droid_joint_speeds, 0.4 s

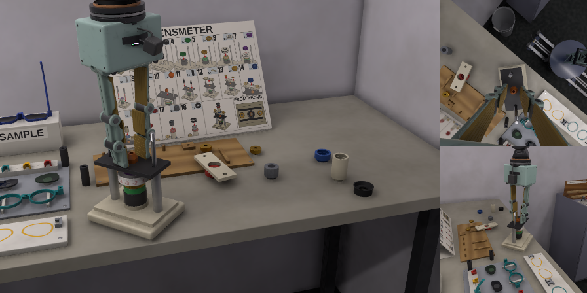R joints -27 36 114 0 30 -68, 647 309 146, 0 0 -100, -100 -8 0, 37. Torso joints 203. Base. Camera 194 -435 547, 61 67 -42, 74 -67 -1

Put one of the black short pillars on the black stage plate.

[-0.10, -0.20, -0.08, 0.00, 0.29, 0.12, 0.79, 0.000, 0.000, 0.000, 0.000]
